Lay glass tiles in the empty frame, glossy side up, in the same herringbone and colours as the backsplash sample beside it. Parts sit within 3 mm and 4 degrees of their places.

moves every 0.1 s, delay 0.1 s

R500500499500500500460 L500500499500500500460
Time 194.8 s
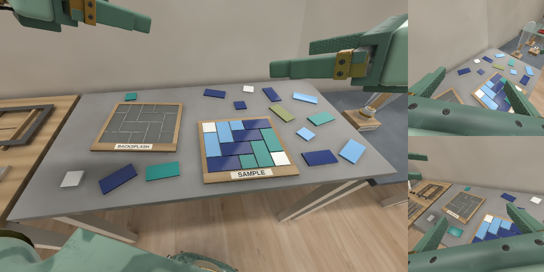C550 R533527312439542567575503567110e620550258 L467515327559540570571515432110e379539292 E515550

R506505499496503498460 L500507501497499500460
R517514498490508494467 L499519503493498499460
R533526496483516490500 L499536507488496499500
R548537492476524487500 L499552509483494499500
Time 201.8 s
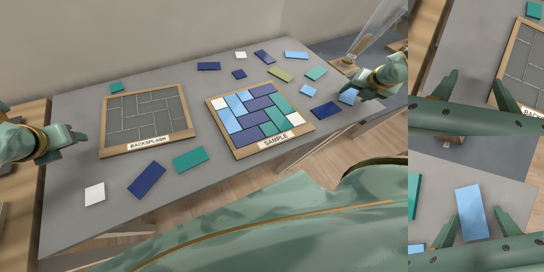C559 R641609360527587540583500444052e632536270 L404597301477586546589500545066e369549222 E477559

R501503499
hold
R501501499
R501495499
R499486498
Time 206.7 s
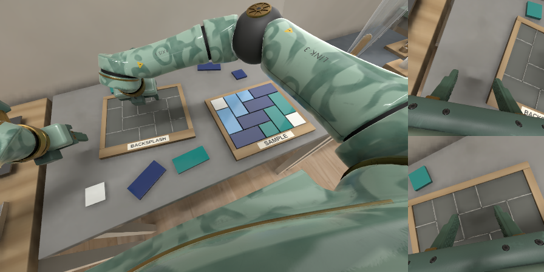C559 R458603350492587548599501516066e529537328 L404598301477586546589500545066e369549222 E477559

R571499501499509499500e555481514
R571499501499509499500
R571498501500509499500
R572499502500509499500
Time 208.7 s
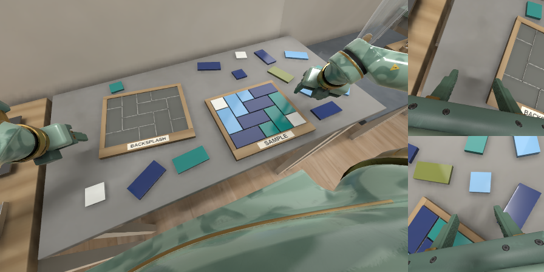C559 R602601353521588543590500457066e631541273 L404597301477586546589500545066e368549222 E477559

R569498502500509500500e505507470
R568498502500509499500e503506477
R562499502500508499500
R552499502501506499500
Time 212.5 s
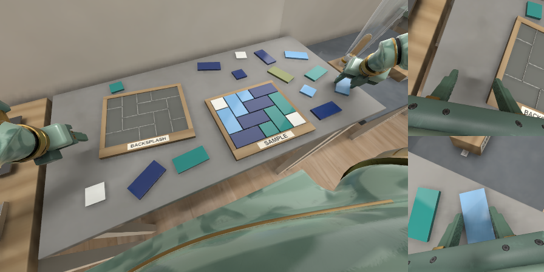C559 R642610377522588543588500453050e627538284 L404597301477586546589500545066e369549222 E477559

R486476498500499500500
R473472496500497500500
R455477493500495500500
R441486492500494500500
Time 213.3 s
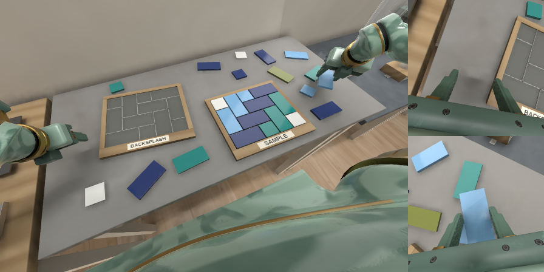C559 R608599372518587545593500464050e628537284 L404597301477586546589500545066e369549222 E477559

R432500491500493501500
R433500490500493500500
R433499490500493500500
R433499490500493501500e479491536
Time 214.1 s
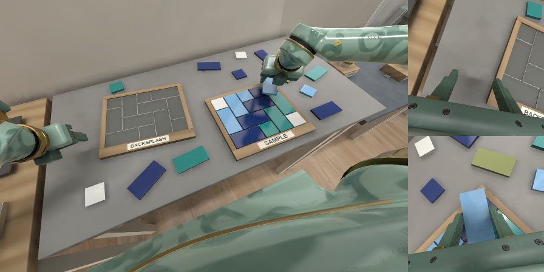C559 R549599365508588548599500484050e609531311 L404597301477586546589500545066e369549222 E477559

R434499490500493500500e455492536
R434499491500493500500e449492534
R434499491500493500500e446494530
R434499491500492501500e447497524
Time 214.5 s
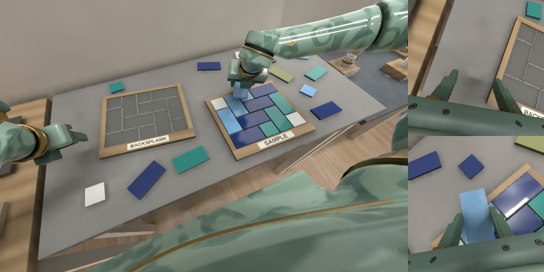C559 R525599361504588548600499493050e588528325 L404597301477586546589500545066e369549222 E477559

R434499491500492501500
R435499490500493501500
R435499490500493500500
R434499491500493500500
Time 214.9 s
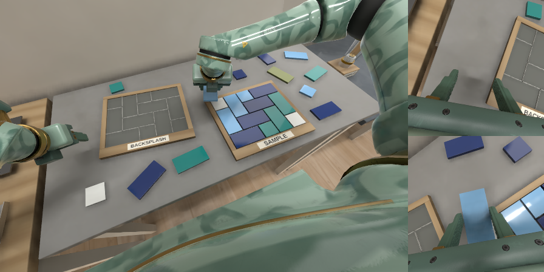C559 R498599358499588548600500503050e564529332 L404598301477586546589500545066e369550222 E477559

R434499492500493500500
R434499491501493501500
R434499491501493501500
R434499491501493501500
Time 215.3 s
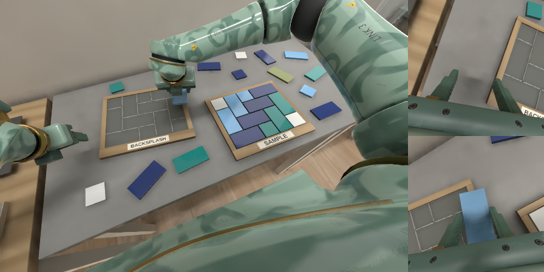C559 R467599353494588548599500513050e540532331 L404598301477586546589500545066e369550222 E477559

R434500492500492500500
R435501492500493501500
R442506493501494501500
R451509494501494501500
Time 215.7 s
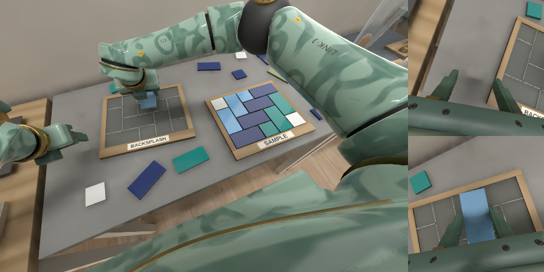C559 R440601350490588547597500522050e517536322 L404598301477586546589500545066e369550222 E477559

R465509497
R479507499501497501500
R492504501
hold
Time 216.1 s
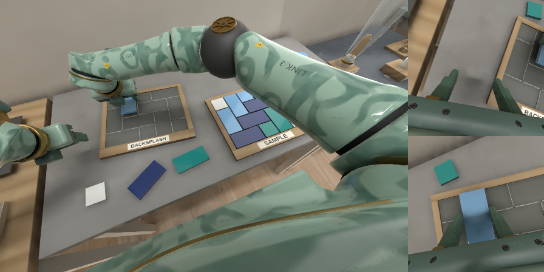C559 R430604348487587547596500527050e508540316 L404598301477586546589500545066e369550222 E477559

R501499501
hold
R501500500
R501505501
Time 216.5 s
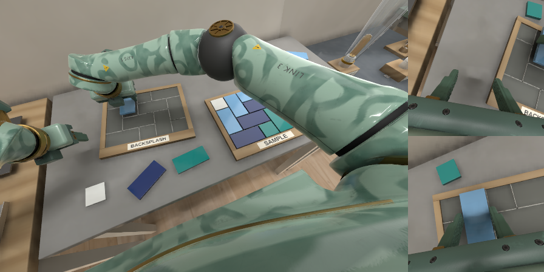C559 R430604349487587547596500527050e508540316 L404598301477586546589500545066e369550222 E477559

R501509501
R500510500
R500507500
hold
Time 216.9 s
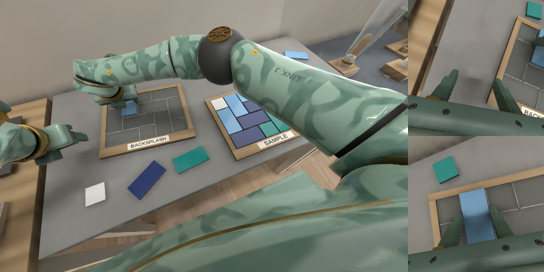C559 R430608349487587547596500527050e507543315 L404598301477586546589500545066e369550222 E477559

hold
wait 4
R501498500
hold
hold
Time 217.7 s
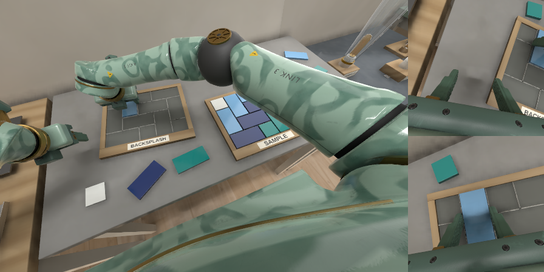C559 R430608349487587547596500527050e507543315 L404598301477586546589500545066e369550222 E477559

hold
R500500500500500500510
R500500500500500500507
hold
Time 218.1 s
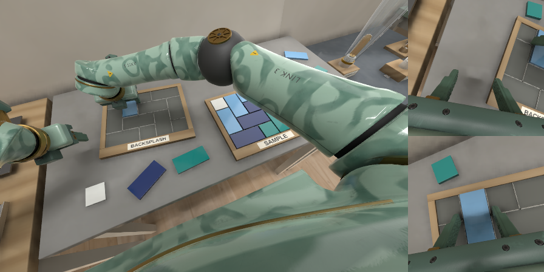C559 R430608349487587547596500527057e507543315 L404598301477586546589500545066e369550222 E477559

hold
R500495499
R501487499
R507479504
R517474511500501500500
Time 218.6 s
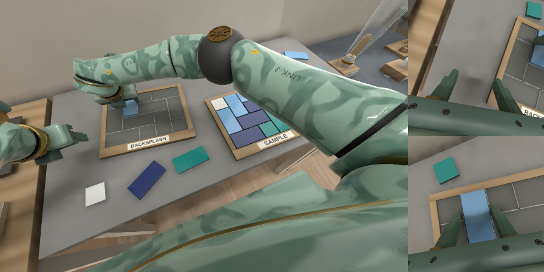C559 R430605349487587547596500527057e509540317 L404598301477586546589500545066e369550222 E477559

R531476521500503500540
R545482531500504500540
R554491538501505500540
R557497539501505500521
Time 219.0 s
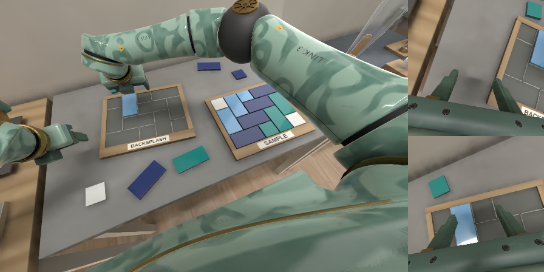C559 R447596361489587548597500522098e524534326 L404598301477586546589500545066e369550222 E477559

R556499539500505500500
R556499539500505500500
R556499539501505500500
R556499539501505500500
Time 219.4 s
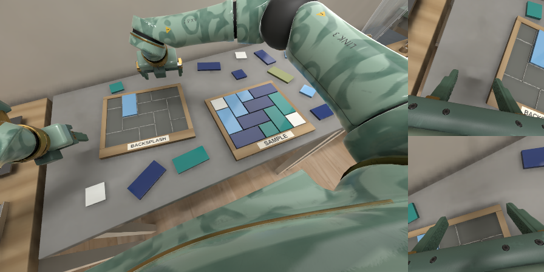C559 R468596376491587549599501516110e543533331 L404598301477586546589500545066e369550222 E477559

R556500539501506500500
R556502539501506499500
R553505536501505499500
R546508532501504500500
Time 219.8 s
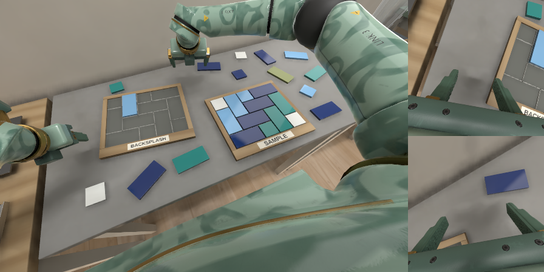C559 R493597394496586551600500508110e558535332 L404598301477586546589500545066e369550222 E477559

R536510525500503500500
R524509517500502500500
R513505509
R505502503501501500500
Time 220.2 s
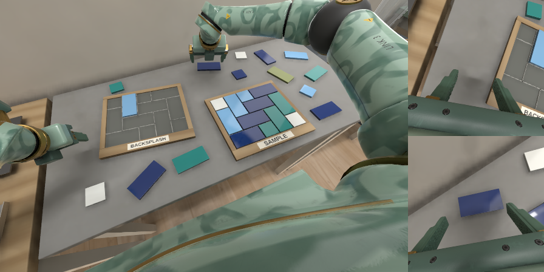C559 R504601401497586551600500505110e563538332 L404598301477586546589500545066e369550222 E477559

hold
hold
hold
hold
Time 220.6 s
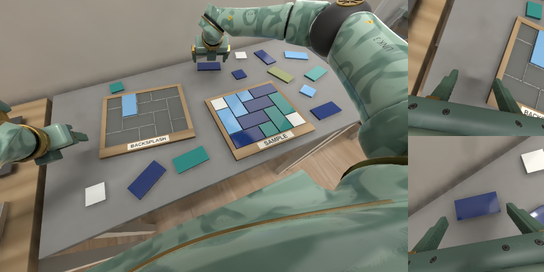C559 R505601402498586552600500504110e563538332 L404598301477586546589500545066e369550222 E477559

R500507508
R500514516
R500519517
R500518513500499501500
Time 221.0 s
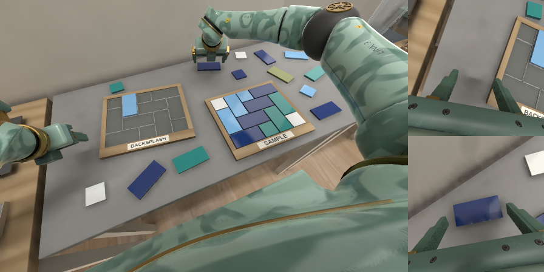C559 R505607407498586551600500504110e559541332 L404598301477586546589500545066e369550222 E477559

R500514507
R500509503500500500489
R500504500
hold
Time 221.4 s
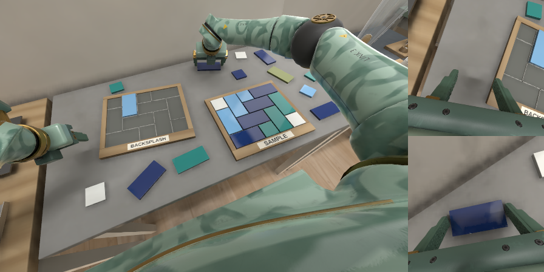C559 R505611409498586551600500505103e556544332 L404598301477586546589500545066e369550222 E477559

R500501499
R500500499
R500493499
R499485498
R491475491501498500500e505482502
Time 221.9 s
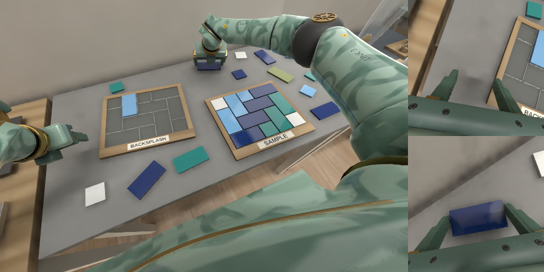C559 R504608408497586551600500505104e557543332 L404598301477586546589500545066e369550222 E477559

R481471480501497500500
R468476466500495500500
R457484457499494500500
R452493452499493500500
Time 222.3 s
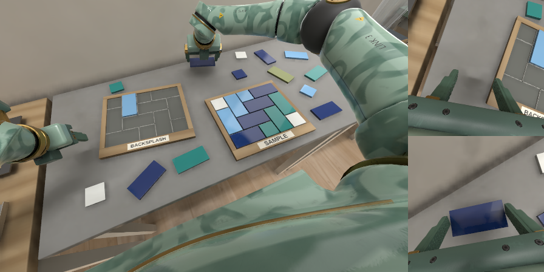C559 R492599396494586551599500511104e556535332 L404597301477586546589500545066e369549222 E477559

R451497451500493500500
R452500451500493500500
R453503452500493500500
R457507457500493500500
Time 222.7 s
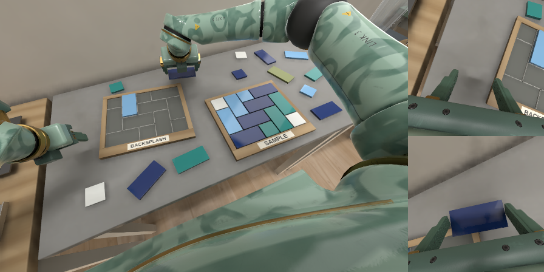C559 R472599377489586551598500521104e547534332 L404597301477586546589500545066e369549222 E477559

R463510463500494500500
R475510474500496500500
R485508484
R493504492
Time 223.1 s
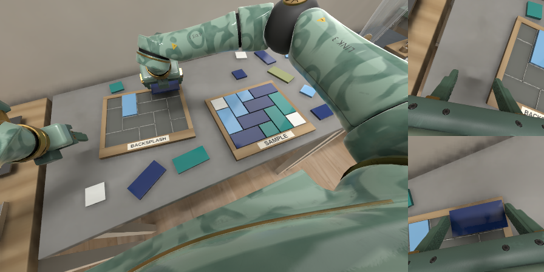C559 R460603365486586550596500527104e538536330 L404597301477586546589500545066e369549222 E477559

hold
hold
hold
R502506500500499500500
R503511501
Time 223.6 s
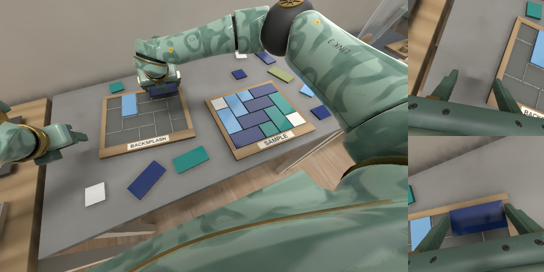C559 R460604365486586550596500527104e537537330 L404597301477586546589500545066e369549222 E477559

R502512501
R501508500
R500504499
hold
